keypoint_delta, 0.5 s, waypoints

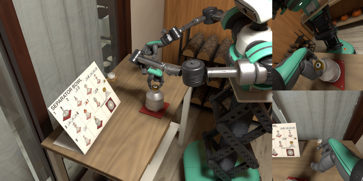R 48 811 1298, -39 77 -50, -78 0 62, 34, tips 16 13 124, 16 80 126, 6 43 74, -10 40 66, -21 39 59. L 94 879 1118, 0 100 -1, -98 0 -22, 20, tips 14 -22 124, 14 -70 125, 6 -45 63, -10 -43 56, -22 -42 51. Base. Camera 1846, -1 63 78, 100 2 0

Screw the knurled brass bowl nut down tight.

R500500500504500497497500502t500500500i500500500m500500500r500500500l500500500 L501500500496499493502500507t500502500i500499500m500500500r500500500l501501500 B500500500
